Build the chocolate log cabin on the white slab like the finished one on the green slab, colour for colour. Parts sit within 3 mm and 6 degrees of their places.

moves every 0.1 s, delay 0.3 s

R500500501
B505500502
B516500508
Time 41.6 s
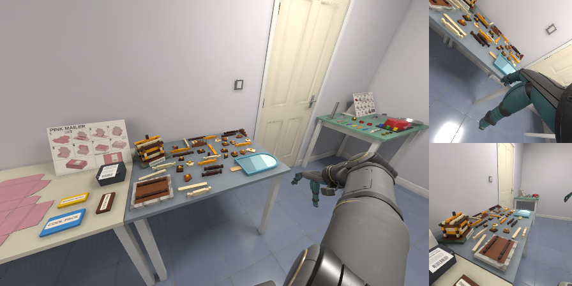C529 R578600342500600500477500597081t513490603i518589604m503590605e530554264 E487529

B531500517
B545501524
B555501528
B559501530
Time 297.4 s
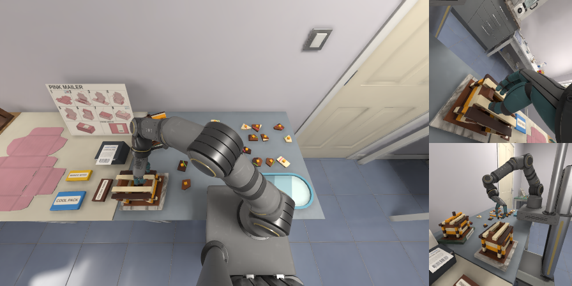C558 R432642303483599505476501403028t512519605i517559605m503560605e500562287 E500558

R549513533499519498500
R549513533499519498500
R549513534498520498500
R549514534498520497500
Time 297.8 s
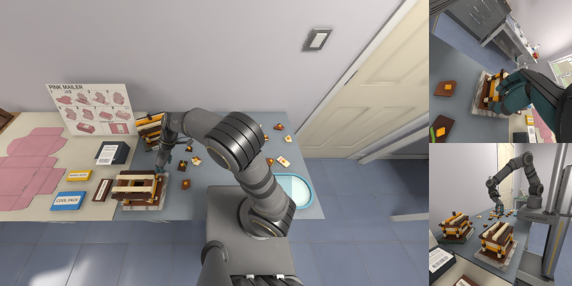C558 R450647314488599507453500412028t512519605i517559605m503560605e509557288 E500558

R549514534498520498500
R550514533498519498500
R549513533498519498500
R549513533498520498500
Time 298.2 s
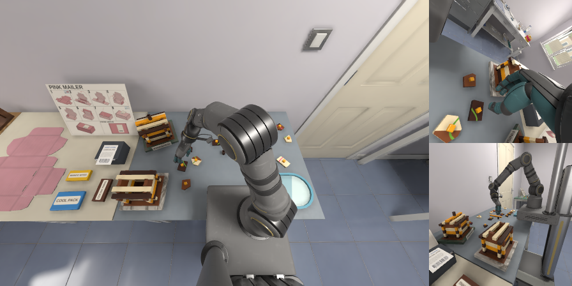C558 R467652326492599507433500426028t512519605i517559605m503560605e514555291 E500558

R549513533498520498500
R549513533498520499500
R549514533498519499500
R549514534498520499500
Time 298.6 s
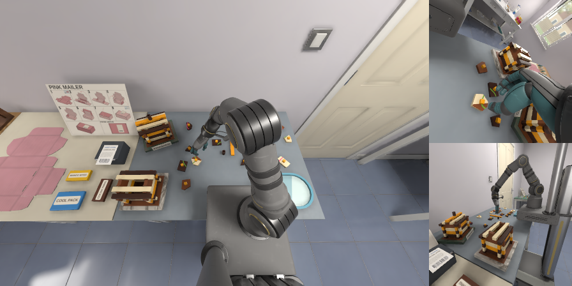C558 R484657338496600506417500445028t512519605i517559605m503560605e518556296 E500558

R549514534498520499500
R549513534498520499500
R549513533498519499500
R548514532498519499500
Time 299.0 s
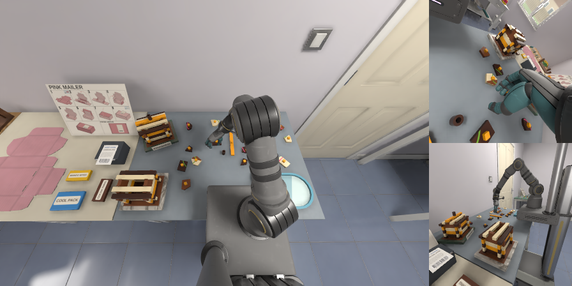C558 R502662350498600504406499467028t512519605i517559605m503560605e521560303 E500558

R541518528498516499500
R530523520499512500500
R518525512500507500500
R509522506
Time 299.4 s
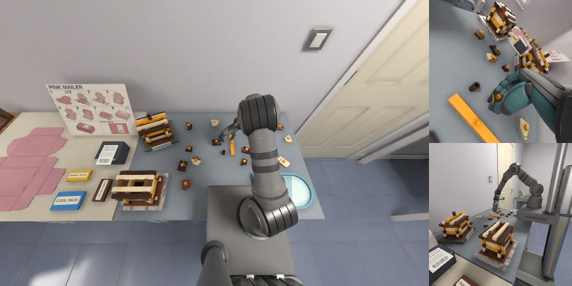C558 R519667362500600501401500490028t512519605i517559605m503560605e526566312 E500558

R503515502
hold
hold
hold
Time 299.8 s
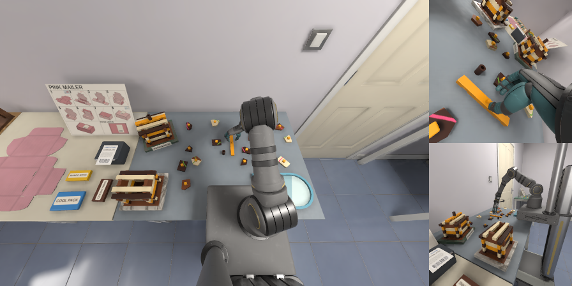C558 R525675366500600500400500498028t512519605i517559605m503560605e529573318 E500558

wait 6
R500500500
hold
hold
R500506500500501500500
R500512499
R501517499
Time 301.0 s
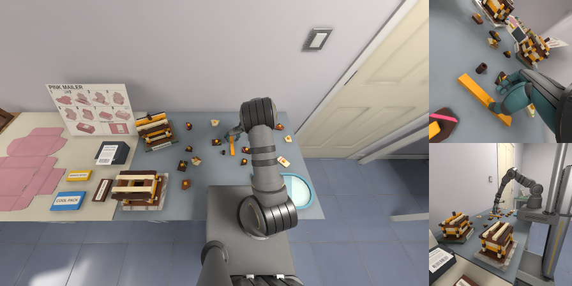C558 R525676366500600500400500498028t512519605i517559605m503560605e529574319 E500558

R501518500t501504500i500498500m500497500
R501515500t501506500i500496500m500495500
R500510500i500496500m500495500
R500504500t500505500i500496500m500495500
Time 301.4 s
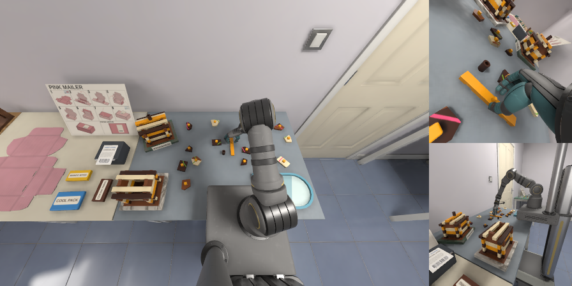C558 R525681366500600500400500499028t512519605i517559605m503560605e529576320 E500558

Rt500505500i500496500m500495500
Rt500499500i500495500m501500500
Rt500503499i500499500m500499499
Rt500508498i500497499m500498499
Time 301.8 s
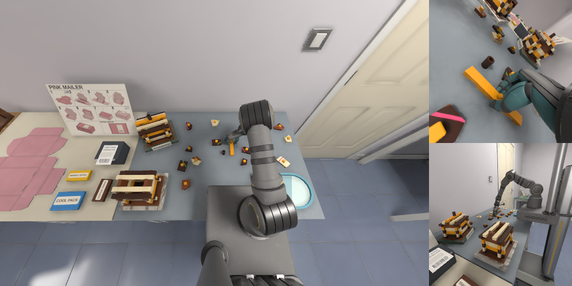C558 R525684366500600500400500499018t513524605i517555605m503554606e529579322 E500558

Rt501511497m500497499
Ri500495498m500496499
R501500500499500500500
Re507498500
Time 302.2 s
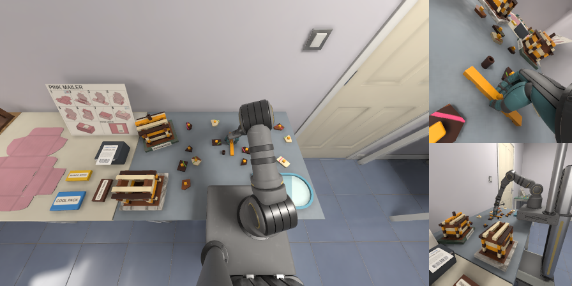C558 R525684366500600500400500499016t513525605i517554605m503554605e529579322 E500558

Re517495499
Re526492498
Re529493498
R500497500e526493497
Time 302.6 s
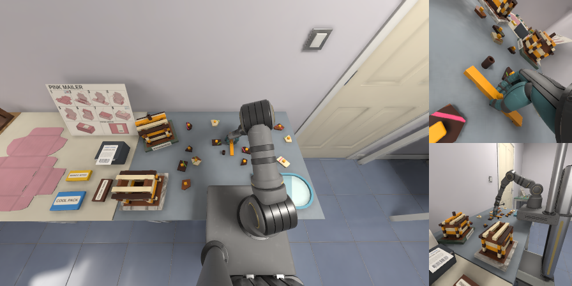C558 R525684366500600500400500499016t513526604i517554605m503554605e530579322 E500558

R500490500e516491495
R499481499500501500500e506486491
R494470497500502500500
R486463491500506500500
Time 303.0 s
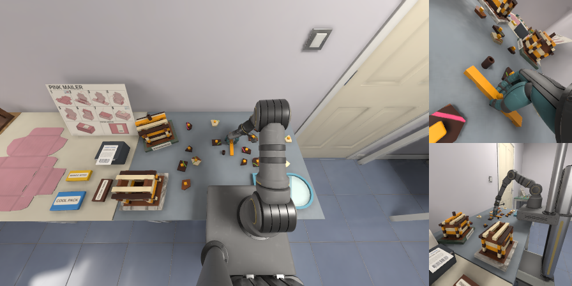C558 R525684366500600500400500499016t513526604i517554605m503554605e539577322 E500558

R472462483500511500500
R459466474500517500500
R450472469500520501500
R446476467500521501500
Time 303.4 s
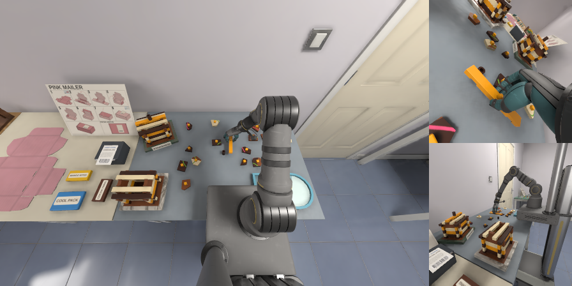C558 R522673364500600500400500504016t513526604i517554605m503554606e539569317 E500558

R446478466499521501500t499508498
R446479466499521500500
R447479466499521500500
R446479466500521500500
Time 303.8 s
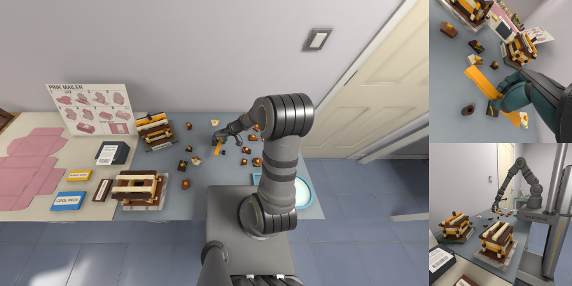C558 R504663353500600500404500528016t513526604i517554605m503554606e534556302 E500558

R447479466500522500500
R447480466500521501500
R449480468500521501500
R450480469500520501500e498498486
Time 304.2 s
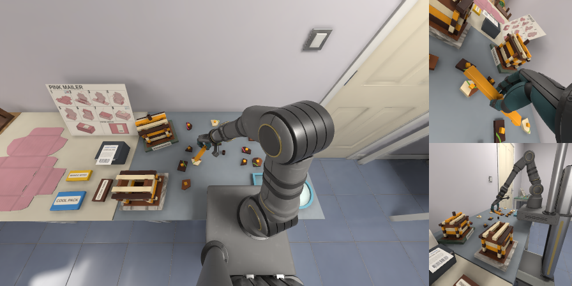C558 R485656341500600500415500552016t512525604i517554605m503554606e531549287 E500558

R449480469500520500500
R448479468500521500500
R446479466500521500500
R446479466500521500500
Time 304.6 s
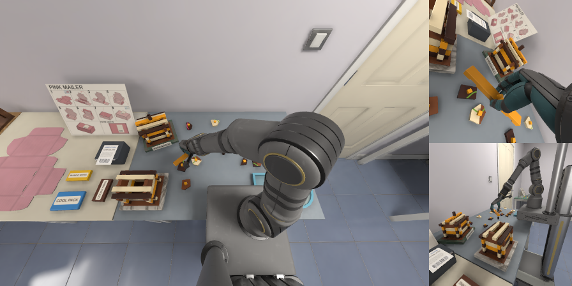C558 R466649329500600500431500572016t512525604i517554605m503554606e530547278 E500558

R447479466500521500500
R447479467500522500500
R447481467500522501500
R446484467500522501500
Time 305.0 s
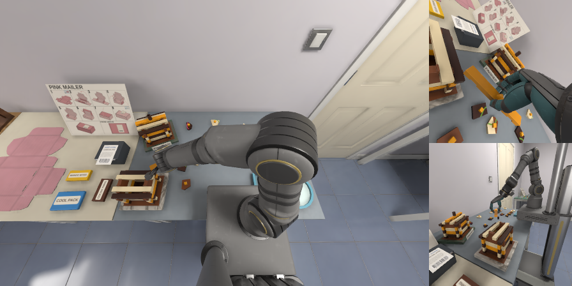C558 R447642317500600500452500588016t512525604i517554605m503554606e525548279 E500558

R447489467500522500500
R450496468500521500500
R462510476500516500500t501509498
R476521485500510501500
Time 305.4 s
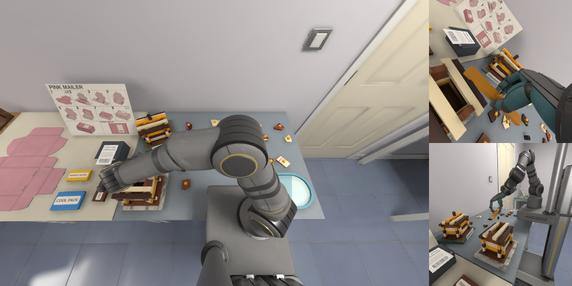C558 R427635305500600500478500598016t512525604i517554605m503554606e510555284 E500558

R490523494
R497518499
R500511501
R501506501500500500500
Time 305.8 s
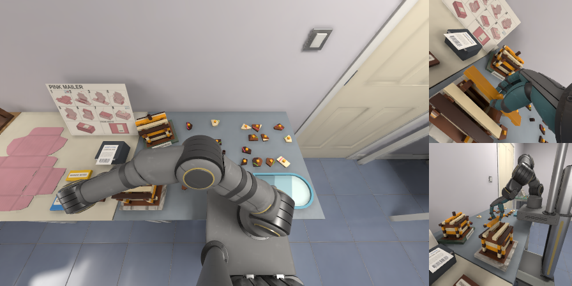C558 R414640297500600500496500600016t513525605i517554605m503554606e493567283 E500558

R501503501
hold
hold
hold
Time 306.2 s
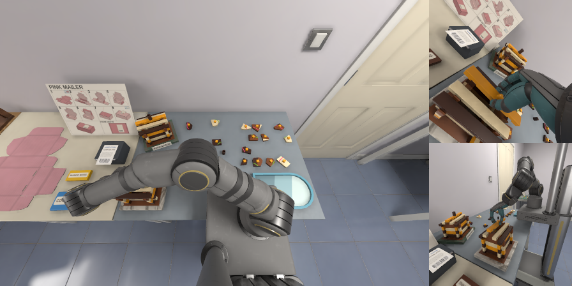C558 R413644296500600500497500600016t513525605i517554605m503554606e491570282 E500558

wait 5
R502499501
hold
hold
hold
R500500501499501497500
R499503501498501495500m501495498
R499506501498501495500
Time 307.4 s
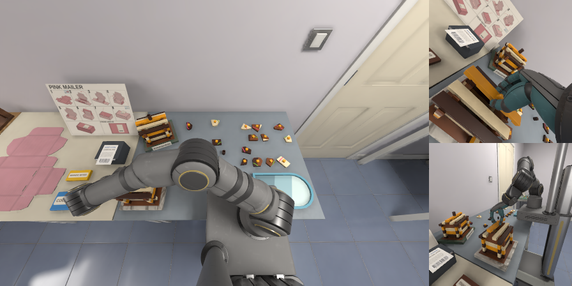C558 R414644296500600500497500600016t513525605i517554605m503554606e491570282 E500558

R500507501
R501507501
R502506501
R501505501
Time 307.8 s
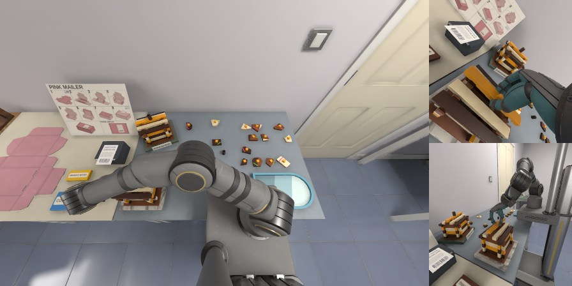C558 R413645296505600498498502600016t513525605i517554605m504554605e489573282 E500558

R501502501
hold
hold
hold
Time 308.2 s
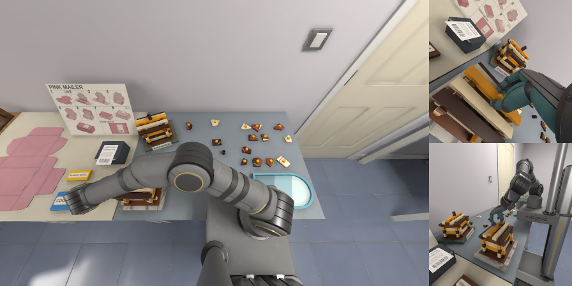C558 R413648297505600498498502600016t513525605i518554605m504553605e488574282 E500558

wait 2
Rt500505499i500498500m500498499
Rt499500500i500499500m500499500
Rt500499500i500501500m500501500
Rt500498500i500502500m500502500
Rt500498500i500503500m500503500
Rt500498500i500503500m500503500
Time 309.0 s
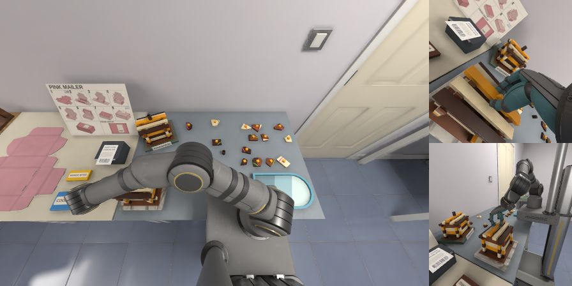C558 R413648297505600498498502600017t513525605i518554605m504554606e488574282 E500558

Rt500496500i500504500m500504500
Ri500502500
hold
Rm499501500
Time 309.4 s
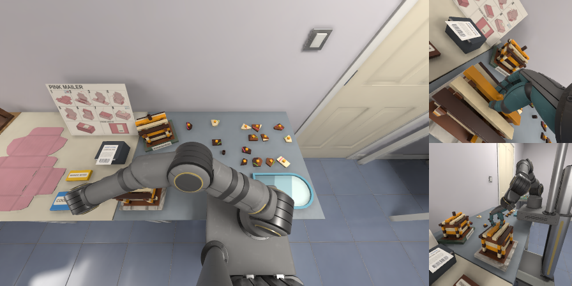C558 R413648297505600498498502600022t513522605i518557605m504557606e488574282 E500558

Ri500501500
hold
R501495501
R501488501
R507479504500501500500
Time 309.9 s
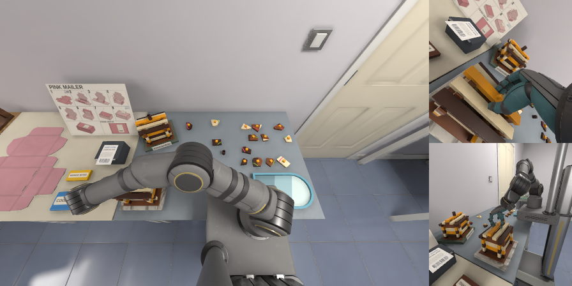C558 R413648297505600498498502600028t513519605i518559605m503560606e488574282 E500558

R517474509500503501500
R531477516500506501500
R545486524500509501500
R554498529500510500500
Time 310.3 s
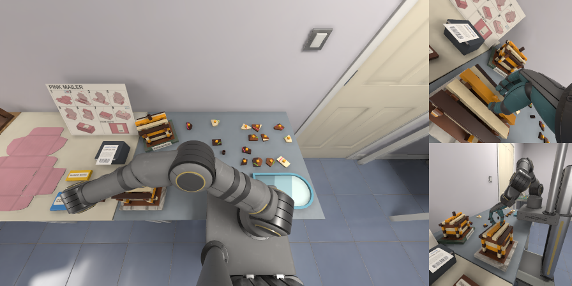C558 R415643297505600498499502600028t513519605i518560605m503560606e489572282 E500558

R558507532500511500500
R559513531500511500500e532480506
R558515531501512500500
R558517531501511500500
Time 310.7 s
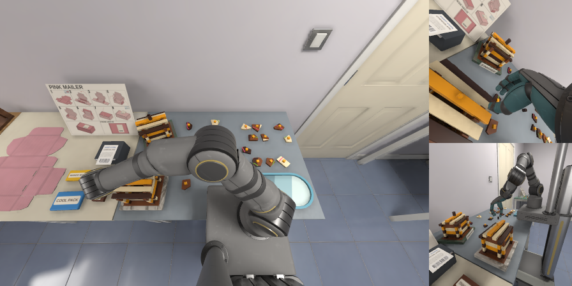C558 R430639305504600498509502600028t513519605i518560605m503560606e499562284 E500558

R557518531501511500500
R557518531500511500500
R557518530500511500500
R557518530500511501500
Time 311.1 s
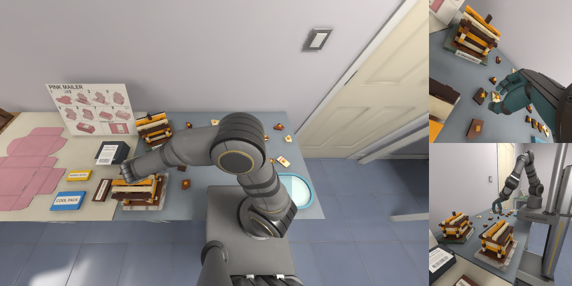C558 R450645316502600498522501597028t513519605i518560605m503560606e510555286 E500558

R557518530501511501500
R557518531501511500500
R557518531501511500500
R557518530501511500500
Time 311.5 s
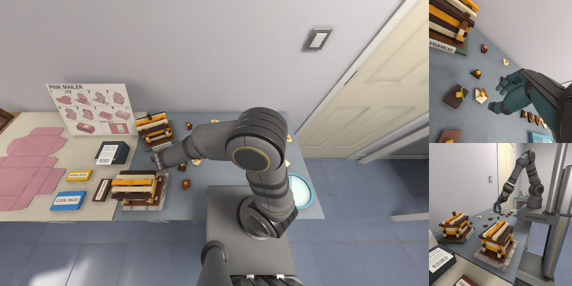C558 R470652327501600498536501593028t513519605i518560605m503560606e517552285 E500558

R557518530501511501500
R556518530501511500500
R555519530501511500500
R548522525501509500500
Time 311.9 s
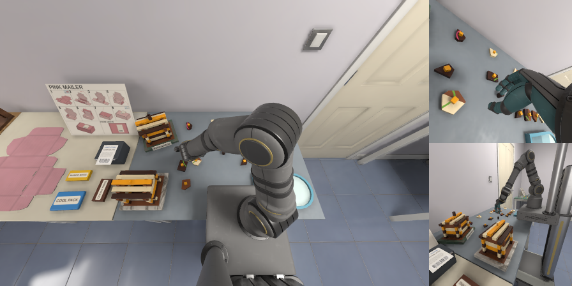C558 R490659338501600499548500588028t513519605i518560605m503560606e522551287 E500558

R536525519500507500500
R522526511500504500500
R511523506
R504516502
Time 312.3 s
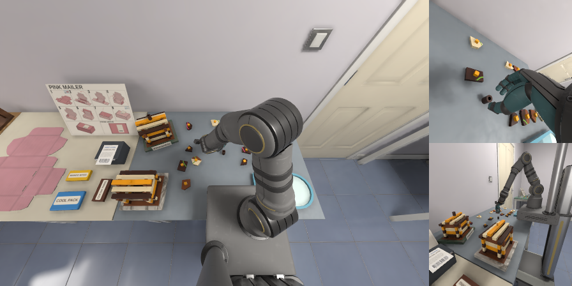C558 R509666348500600500559500581028t513519605i518560605m503560606e524553293 E500558

R501508500
hold
hold
hold
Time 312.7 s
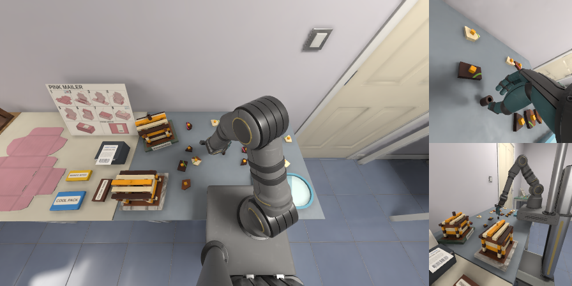C558 R513674350500600500561500579028t513519605i518560605m503560606e522557299 E500558

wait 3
R501506501
R501512501
R501517502
R500518501t500505500i500497500m500496500
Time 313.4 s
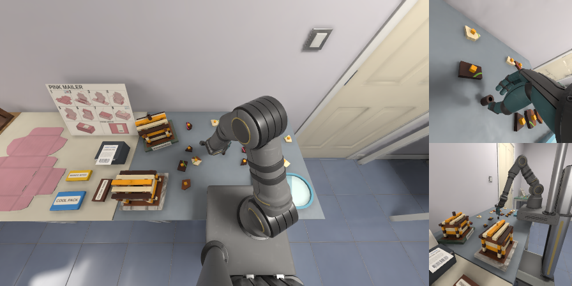C558 R513674350500600500561500579028t513519605i518560605m503560606e521557300 E500558

R500514501t500507500i500495500m500494500
R501509500
R501504501t500506499i500495500m500494499
Rt500506499i500495500m500494499
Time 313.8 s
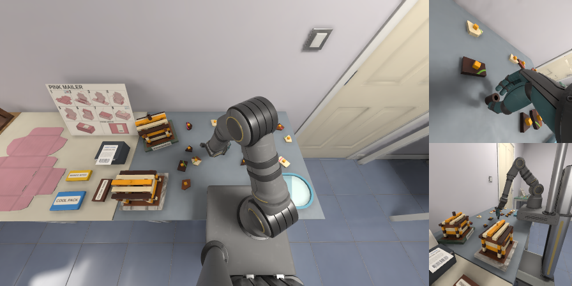C558 R513680350500600500561500579025t513521605i518558605m503558606e519561303 E500558

Rt500501500i500495500m500497500
R501500500t500503499i500499499m500500499
Rt501508498i500497499m500499499
Rt501510497
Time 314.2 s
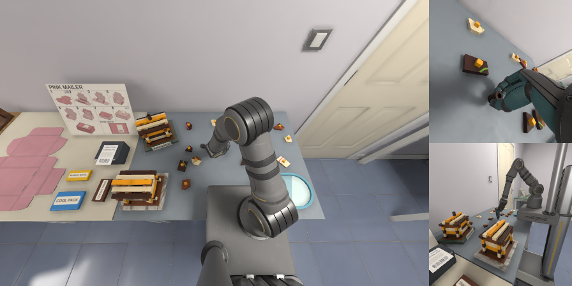C558 R513682351500600500561500579014t513526605i518553606m503552605e518562305 E500558

Ri500495498m501497499
Rm501496499
hold
Ri499495499
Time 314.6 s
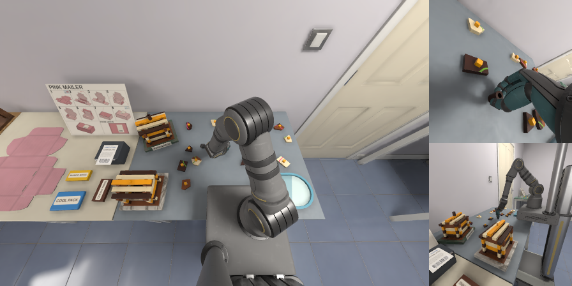C558 R513682350500600500561500579013t513527604i518554606m503553605e518562305 E500558

R500500500
hold
hold
R501493500
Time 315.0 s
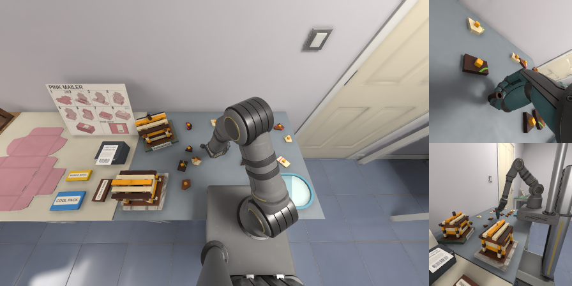C558 R513682350500600500561500579013t513527604i518553605m504553605e518562305 E500558

R500485500
R497473498
R491465495500498500500
R478462488500495500500
